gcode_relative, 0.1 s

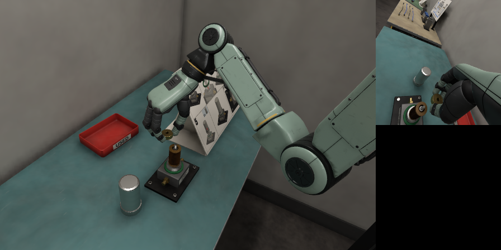R 473 -173 178, 0 1 -100, 76 66 0, 21, tips 20 36 148, 31 76 149, 6 76 149, -14 52 68. Camera 326 337 636, 14 -77 -63, -96 -25 9

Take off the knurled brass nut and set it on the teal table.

G91 G1 X8.4 Y0.3 Z-7.4 A0.1 B0.1 C-4.0 S5.8
